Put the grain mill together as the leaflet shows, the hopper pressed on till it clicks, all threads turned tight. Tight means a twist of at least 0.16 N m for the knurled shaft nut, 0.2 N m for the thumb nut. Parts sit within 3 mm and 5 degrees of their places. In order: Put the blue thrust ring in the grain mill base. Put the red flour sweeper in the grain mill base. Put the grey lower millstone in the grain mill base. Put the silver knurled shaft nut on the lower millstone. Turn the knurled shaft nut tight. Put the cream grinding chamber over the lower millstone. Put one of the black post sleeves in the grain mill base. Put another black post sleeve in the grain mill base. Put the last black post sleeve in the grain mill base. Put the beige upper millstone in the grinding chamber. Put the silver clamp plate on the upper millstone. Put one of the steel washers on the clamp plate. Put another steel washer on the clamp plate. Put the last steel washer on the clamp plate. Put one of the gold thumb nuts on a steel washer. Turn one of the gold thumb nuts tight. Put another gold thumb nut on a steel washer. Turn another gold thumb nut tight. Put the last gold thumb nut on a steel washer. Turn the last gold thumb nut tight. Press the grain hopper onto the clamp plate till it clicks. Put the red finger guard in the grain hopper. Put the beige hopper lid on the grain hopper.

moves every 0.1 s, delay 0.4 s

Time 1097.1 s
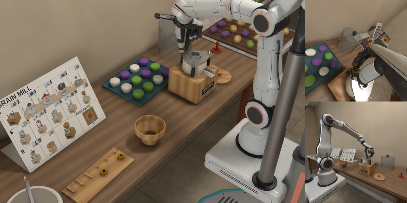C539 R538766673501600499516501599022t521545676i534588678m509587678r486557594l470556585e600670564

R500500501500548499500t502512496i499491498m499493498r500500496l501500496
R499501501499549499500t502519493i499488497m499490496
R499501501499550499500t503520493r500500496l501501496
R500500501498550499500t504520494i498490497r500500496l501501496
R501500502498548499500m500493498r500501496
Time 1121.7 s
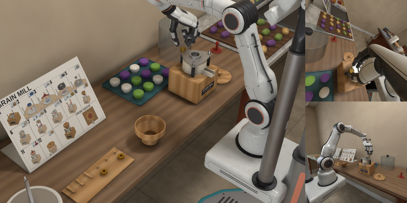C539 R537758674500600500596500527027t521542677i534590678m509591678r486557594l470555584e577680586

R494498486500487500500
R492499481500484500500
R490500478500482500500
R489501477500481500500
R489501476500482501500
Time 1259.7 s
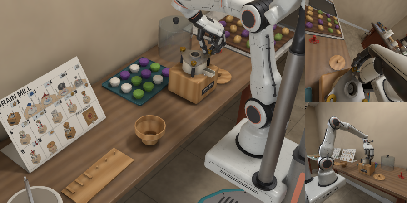C539 R567766668501600499599499513012t513550675i535582678m509585677r486561580l469559572e591674578

Rt500499500m501501500
R500500499t501499499i500502499m500501499
Rt501498499i500502499m500502499
Rt505494501i499505500m500505500r500497504l501498504
Rt507495501i499505500m500506500r500495505l500498504
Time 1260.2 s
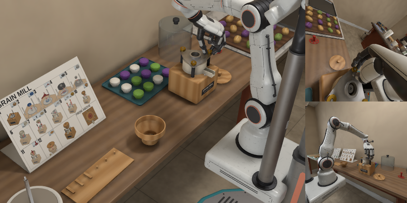C539 R567766668501600499599499512016t512548675i535584678m508587678r486561580l469559572e591674578

Rt506497501i499504500m500503500r500498508l501497508
Rt505499501i499501500m500499500r500499505l500499505
R501496499t504500501m500497500r500500504l500500504
R501489499r500500503l500500502
R501484500t501500500r500500503l501500502
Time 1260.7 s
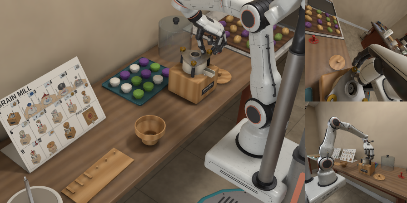C539 R567766668501600498599499512028t518543676i534591678m508593678r486557585l469557577e591674578

R501481500r500500503l501500502
R500486500t499500500r500500503l501500502
R500493499
Rl500499501
Rl500499501
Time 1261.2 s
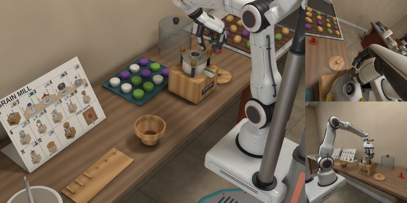C539 R567760668501600499599499512027t522543677i533591678m508590677r486557591l469556583e592674577

hold
R500496499t500494500i500506500m500506500
R499488496t500488500i500512500m500512500
R499485493500499500500t500484500i500516500m500516500
R498491490500496500500t500483500i500517500m500517500
R495498482500491500500t500483500i500517500m500517500
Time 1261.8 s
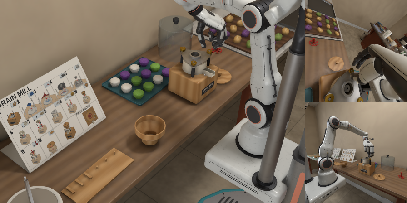C539 R567758668501600498599499512029t521541677i533592678m508592677r486557593l470555585e592674577

R491501471500486500500t500482500i500517500m500517500
R488501462500484500500t500482500i500516500m500517500
R486502457500482501500t500483500i500516500m500517500
R486503456500481501500t500483499i500514500m500517500
R486503456499481501500t500483499i500517500m500517500
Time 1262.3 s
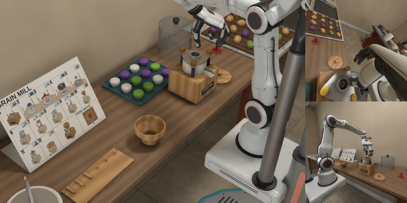C539 R564754660501600499597499525083t521515677i534619678m509619678r486557593l470555585e596671568

R485504456499481501500i500511500
R484504458499481501500i500505499
R483505459499481500500
R481505460499482500500
R479507461498481501500i500501500
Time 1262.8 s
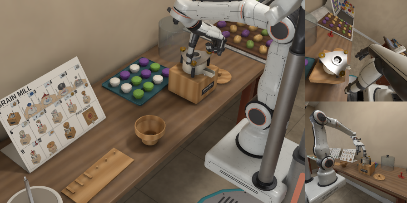C539 R557756639501600500584499554136t521488676i534645678m509645678r486557593l470555585e608670555

R478508463498481501500
R476509464498481501500
R474509467498481501500
R473510468498481501500
R471511469498481502500
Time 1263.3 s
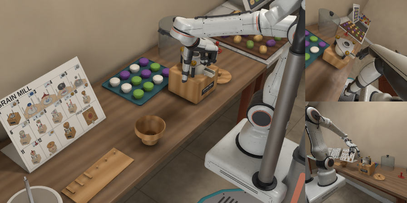C539 R545760615502600501557498582136t521486676i534648677m509647678r486557593l470555585e624672550

R470512471498481502500
R468513473498481501500
R466513474499481501500
R465514474499481502500
R465514474498481502500
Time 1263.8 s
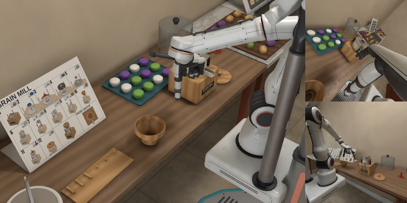C539 R530766598501600501524499597136t521486676i534647678m509647678r486557593l470555585e625672555

R465514474498481501500
R469513478499481502500
R476511483499482502500
R483511488499487502500
R486515490499493502500
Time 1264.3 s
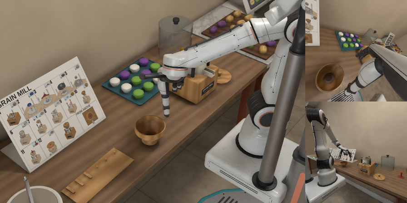C539 R511774583502600501488499599136t521486676i534647678m509647678r486557593l470555585e615670557

R490520493
R494523497499500501500
R498518500
R499508501
hold
